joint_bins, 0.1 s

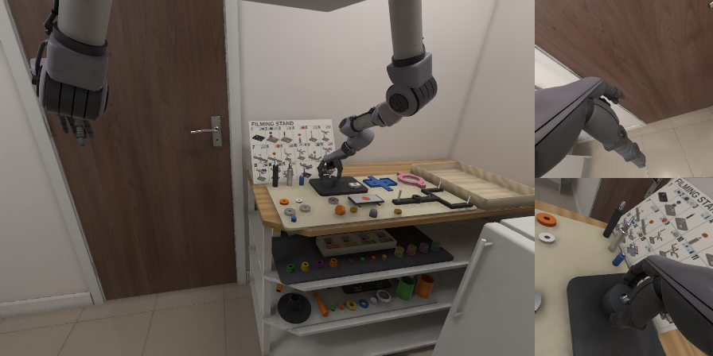R joints -4 29 69 66 -44 -61, 377 -441 58, 0 0 -100, 87 50 0, 50, tips 15 14 124, 23 78 125, 5 79 125, -12 43 56, -28 40 51. L joints 21 21 79 22 -64 -4, 592 425 272, 0 0 -100, -100 0 0, 96, tips 15 12 123, 26 -105 124, 5 -106 125, -16 -106 122, -40 -102 103. Torso joints 788. Base. Camera -395 246 471, 83 -41 -38, -44 -90 1

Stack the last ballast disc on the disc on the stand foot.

128 128 128 128 128 128 72 127 110 132 128 136 129 128 137 130 128 128 128 128 128 128 128 128 128 128 128 128 255 128 128 128 128 128 128 128 128 128 128 128 128 128 128 128 128 128 128 128
